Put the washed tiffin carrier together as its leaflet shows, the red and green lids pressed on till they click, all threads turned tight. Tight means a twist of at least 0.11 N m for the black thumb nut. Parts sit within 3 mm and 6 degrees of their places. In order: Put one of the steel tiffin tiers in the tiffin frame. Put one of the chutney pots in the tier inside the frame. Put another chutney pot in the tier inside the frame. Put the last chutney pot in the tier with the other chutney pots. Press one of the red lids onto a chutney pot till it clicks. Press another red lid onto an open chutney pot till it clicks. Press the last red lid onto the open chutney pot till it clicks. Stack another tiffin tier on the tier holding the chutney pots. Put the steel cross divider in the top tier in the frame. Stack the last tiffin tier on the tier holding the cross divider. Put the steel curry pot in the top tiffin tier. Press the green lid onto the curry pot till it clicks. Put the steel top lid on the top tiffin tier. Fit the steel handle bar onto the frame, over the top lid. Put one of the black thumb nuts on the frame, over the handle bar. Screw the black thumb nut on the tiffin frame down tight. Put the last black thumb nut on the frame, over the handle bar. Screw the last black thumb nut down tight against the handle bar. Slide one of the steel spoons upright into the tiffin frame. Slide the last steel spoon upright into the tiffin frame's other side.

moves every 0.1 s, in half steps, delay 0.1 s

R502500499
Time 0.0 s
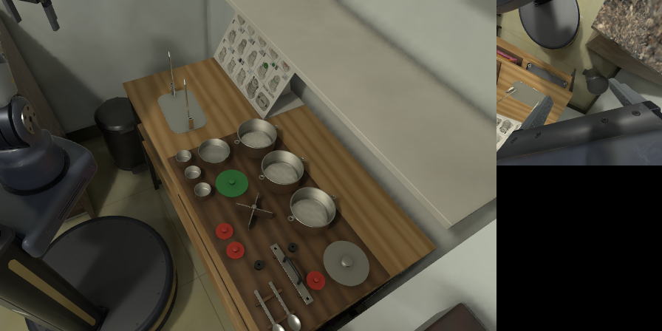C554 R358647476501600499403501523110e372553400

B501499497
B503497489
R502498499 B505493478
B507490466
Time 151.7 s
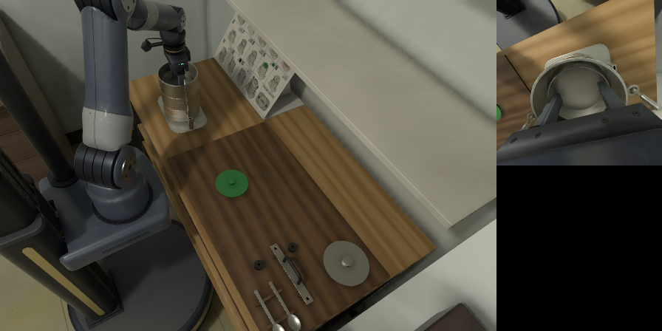C554 R454695478500600500456500590071e438585411

hold
hold
R499496498
R499480498
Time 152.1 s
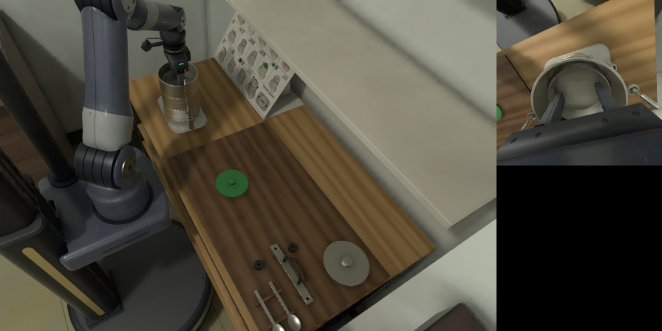C554 R454695478500600500456500590060e438585411

R501462497
R500448496
R502438495
R506430489
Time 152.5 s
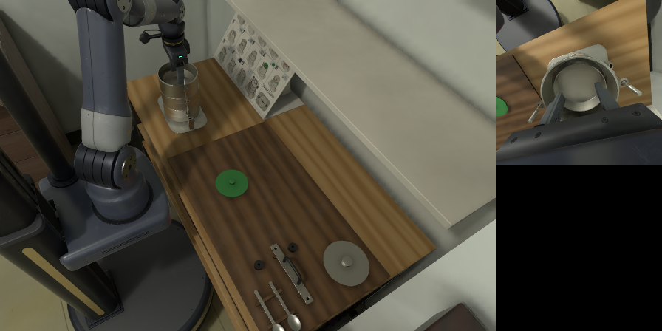C554 R454686477500600500456500590060e437583408

R510428480
R517418470
R524418458
R537438438
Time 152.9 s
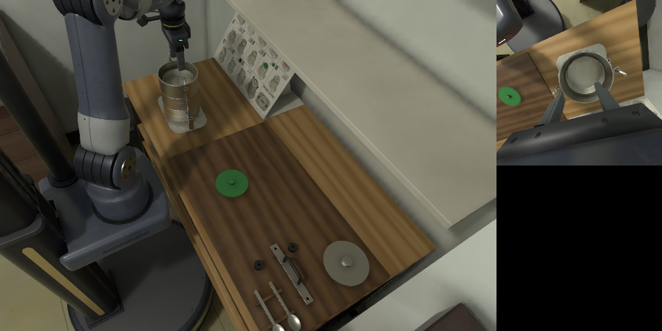C554 R457669473500600500456500590060e436579398

R544472424
R547512421
R547540421
R545556426
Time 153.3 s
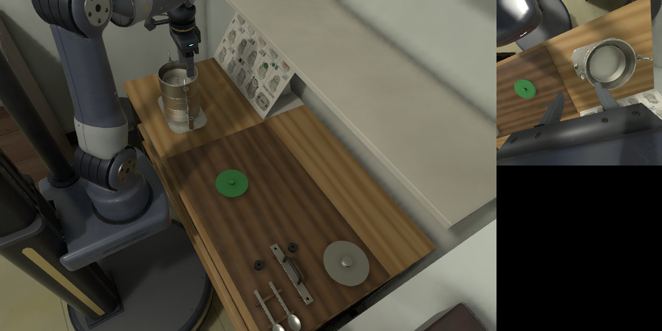C554 R467666457499600500456499590060e434575385

R545560426
R543562427
R544562429501500497500
R544562429
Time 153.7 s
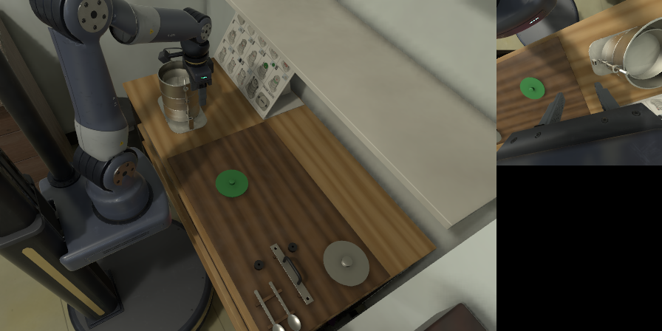C554 R476679441499600500456499590060e435575381

R545560426
R543560427
R545560426
R546560428
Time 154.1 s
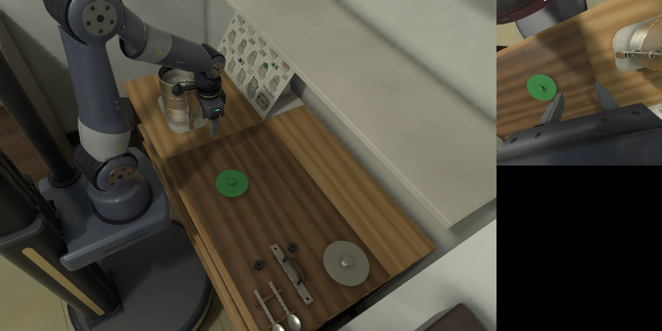C554 R486693425499600501456499590060e440575381

R546560428
R546558428
R544556429
R539554433
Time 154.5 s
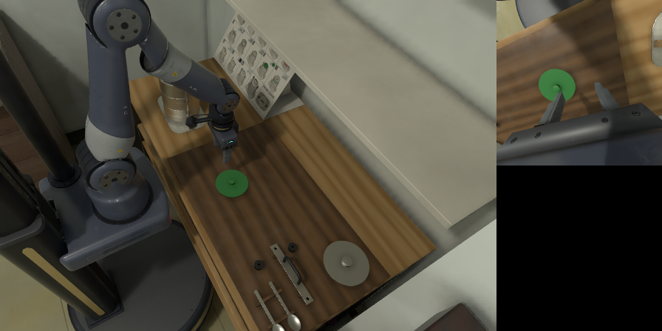C554 R496706408499600501456499590060e451578383

R535546444
R527532459
R519520474
R507510488
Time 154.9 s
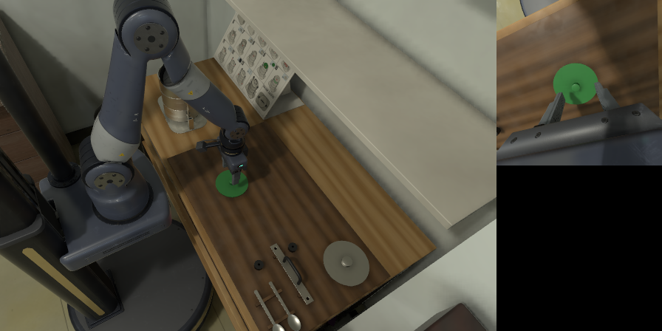C554 R502715397499600501456499590060e463582382

R503502496497500499500
R500500500
hold
hold
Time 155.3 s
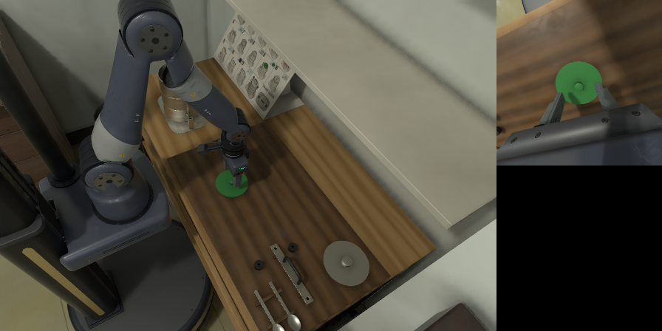C554 R503716396500600500456500590060e464583383

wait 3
R498500501
hold
hold
R500500500500500500474
